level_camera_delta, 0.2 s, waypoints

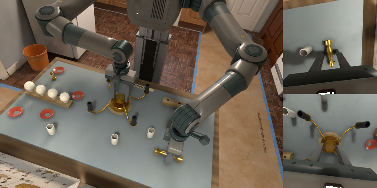R -30 683 603, 0 100 1, -95 0 30, 53. L 189 731 347, 0 100 0, -29 0 -96, 50. Base. Camera 757, 8 73 68, 99 -10 0

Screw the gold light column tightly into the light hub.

R500507500500500500491 L500500500 B500500500
